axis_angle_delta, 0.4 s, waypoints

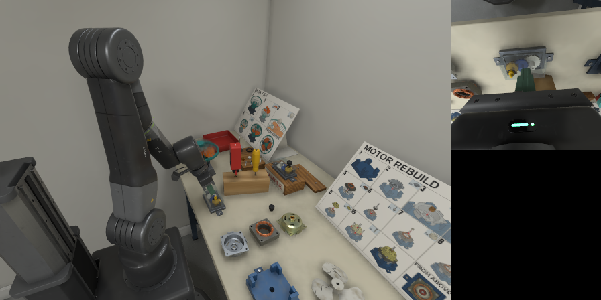R 322 161 60, 32 1 -95, -3 100 0, 0. Base. Camera 146 -472 649, 30 80 -52, 93 -36 -2

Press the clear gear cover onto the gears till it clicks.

position: 0.1 0.0 1.1; rotation: -0.28 0.93 -0.25 0.7
base: 0.0 0.0 0.0
